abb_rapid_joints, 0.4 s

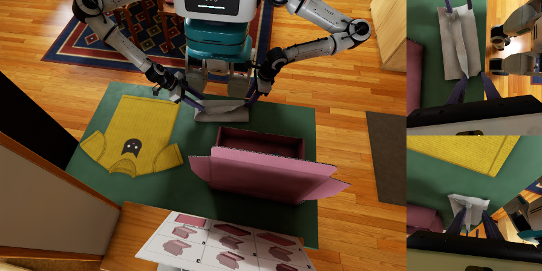R joints 105 30 -142 114 -27 13 96, 340 -13 37, -12 65 -75, -98 -19 0, 48. L joints 39 71 -62 139 68 -72 -15, 285 198 34, 4 -26 -96, -98 -19 1, 43. Torso joints 327. Base. Camera 968 180 903, -46 -15 -87, -22 97 -5
T_ROB_R: MoveAbsJ [104.5,30.0,-141.7,114.4,-26.9,13.5,95.6], vmax, fine, tool0;
T_ROB_R: g_MoveTo 48.1;
T_ROB_L: MoveAbsJ [38.6,71.3,-62.3,139.3,68.1,-72.3,-14.8], vmax, fine, tool0;
T_ROB_L: g_MoveTo 42.5;
Set_torso [326.9];
Set_base [0.0,0.0,0.0];

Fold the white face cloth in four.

T_ROB_R: MoveAbsJ [104.8,31.0,-142.6,117.3,-27.2,11.4,95.2], vmax, fine, tool0;
T_ROB_L: MoveAbsJ [37.7,72.5,-62.3,141.3,67.5,-71.2,-13.8], vmax, fine, tool0;
